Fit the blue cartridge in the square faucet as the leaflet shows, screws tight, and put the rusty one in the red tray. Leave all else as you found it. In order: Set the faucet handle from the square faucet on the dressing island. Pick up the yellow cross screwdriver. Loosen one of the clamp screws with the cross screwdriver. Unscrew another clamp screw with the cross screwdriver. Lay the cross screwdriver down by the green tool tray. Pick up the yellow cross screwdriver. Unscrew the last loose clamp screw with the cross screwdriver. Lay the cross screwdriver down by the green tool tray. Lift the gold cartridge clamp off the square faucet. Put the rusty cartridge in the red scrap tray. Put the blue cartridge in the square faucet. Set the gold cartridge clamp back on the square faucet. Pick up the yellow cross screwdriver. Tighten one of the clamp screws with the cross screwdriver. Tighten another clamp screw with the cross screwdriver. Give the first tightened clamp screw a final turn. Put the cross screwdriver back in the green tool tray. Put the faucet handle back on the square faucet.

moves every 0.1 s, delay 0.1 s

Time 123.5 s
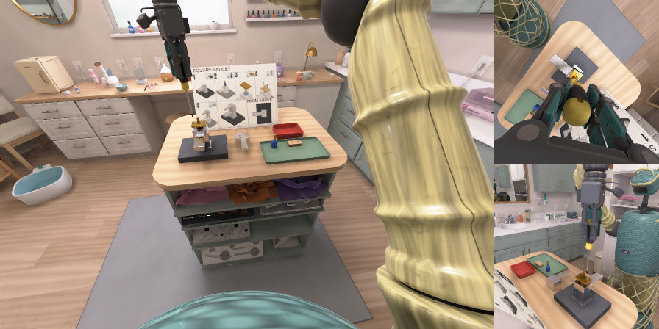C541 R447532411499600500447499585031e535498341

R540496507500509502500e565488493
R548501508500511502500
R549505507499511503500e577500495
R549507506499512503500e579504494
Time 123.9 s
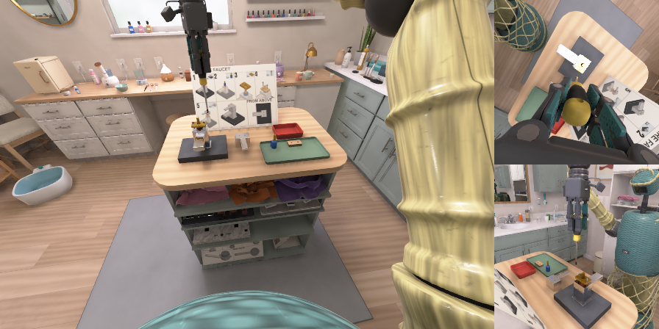C541 R466532413495600501460497592031e554495340

R549509505500514503500
R549509503500514503500
R549509501500514503500
R550510502499515503500
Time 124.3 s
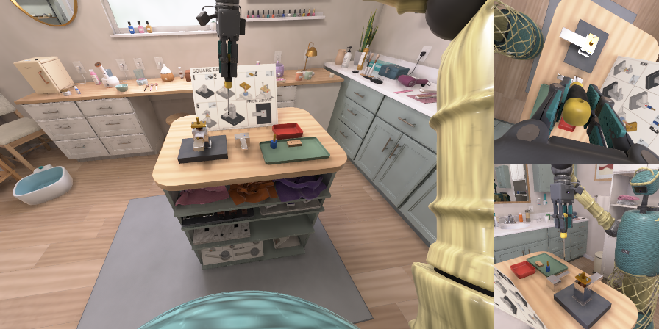C541 R485535414491600502478496597031e571496337

R549511502499515504500
R550511502499514504500
R550510502500514503500
R549510502500514503500
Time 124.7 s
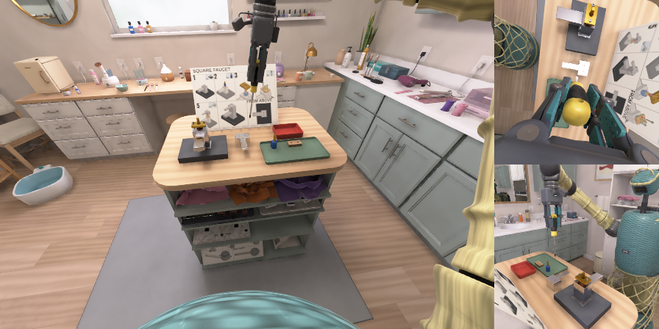C541 R510540414485599505503495600031e597498329

R548510502500514503500
R549510502499515503500
R550510503499515503500e555517470
R549512502500514503500
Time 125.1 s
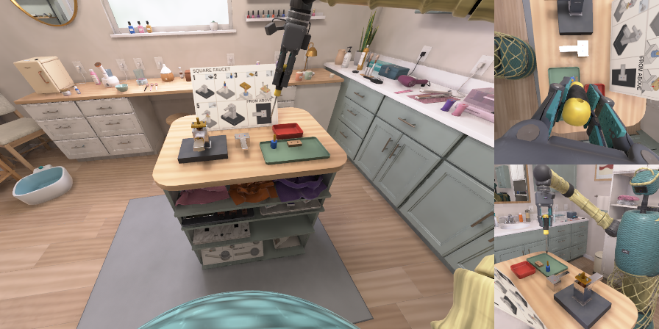C541 R532544414481598508525496597031e614502320

R548514501500515503500
R545519501500515504500
R541526501500515504500e547524470
R534534500500515503500e541522471
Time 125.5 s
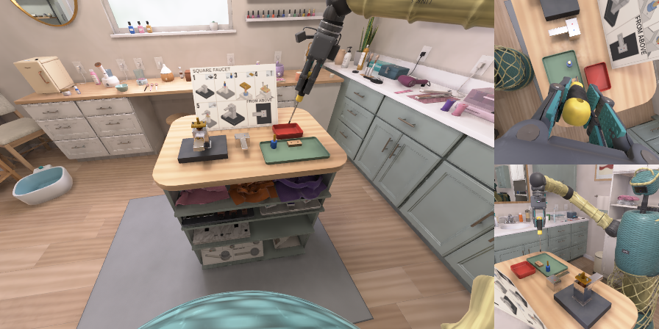C541 R552552414478597513546498589031e629508311

R526536498500514503500
R517531498500511502500
R510523499500507501500
R504512501
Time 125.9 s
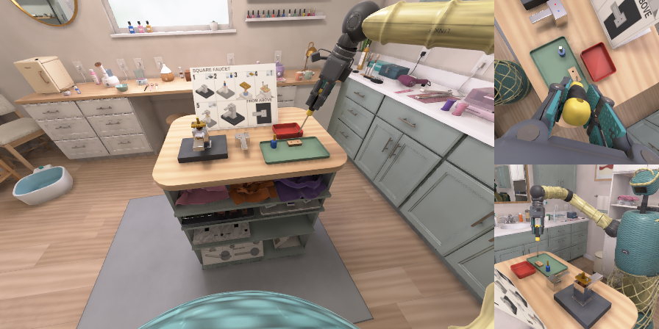C541 R561565413477596517560500580031e636512306

R500505501499501500500
hold
hold
hold
hold
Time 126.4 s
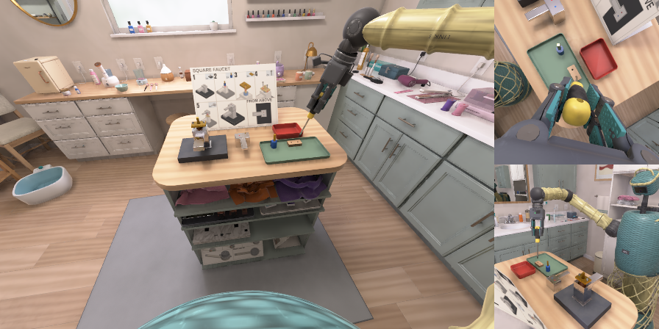C541 R562566413477596517561501580031e637513306

R499501501
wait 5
R499505501
R499510501
R499513502501500500500
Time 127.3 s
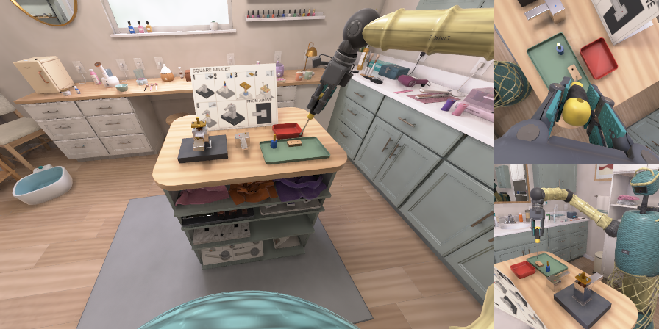C541 R562568413477596517560501580031e637513306

R499512502
R498510502
R498508501
R497506502
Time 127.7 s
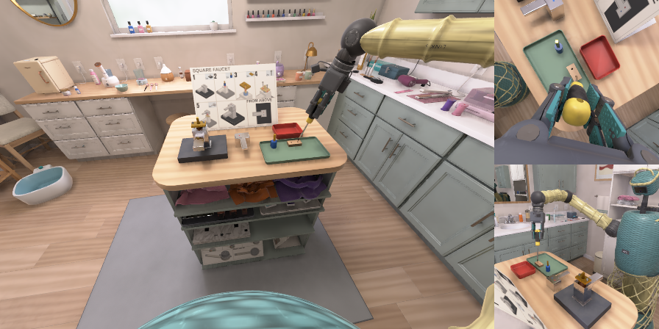C541 R562572413477596518560500580031e638515306

R496505503
R493504505498500498500
R491504507496500495500
R490503508495500493500
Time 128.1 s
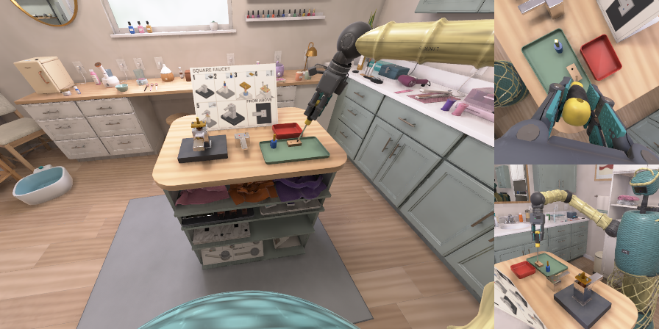C541 R560573415480597515560500580031e634513309

R490503508495500494500
R494503505497500496500
hold
hold
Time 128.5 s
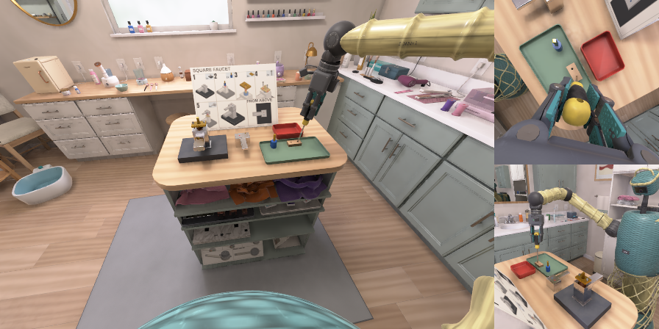C541 R558574416486598511560500580031e629510314

R499501501
hold
hold
R498500501
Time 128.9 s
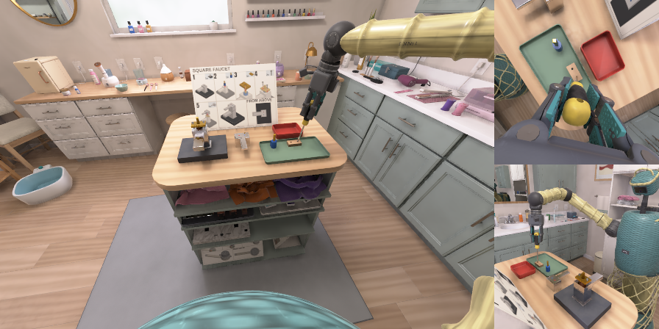C541 R557574416486598511561500580031e629510314

R498500501
hold
hold
R498502501500500500523
hold
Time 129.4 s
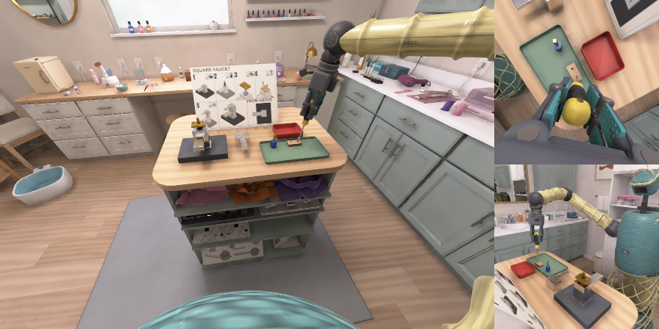C541 R557574416486598511561500580031e628510314

hold
R499501502
hold
hold
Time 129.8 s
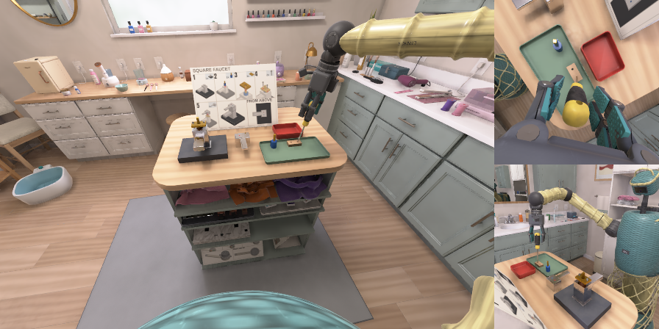C541 R557574416486598511561500580054e628510314

hold
hold
hold
R500502501
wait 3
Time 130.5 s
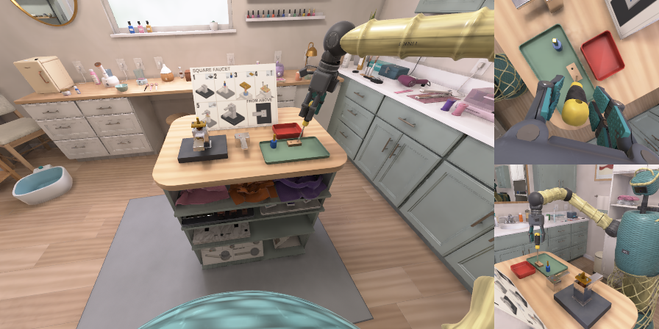C541 R557574416486598511561500580054e629510314

R499493501
R501484500
R501471498
R499462497500501500518
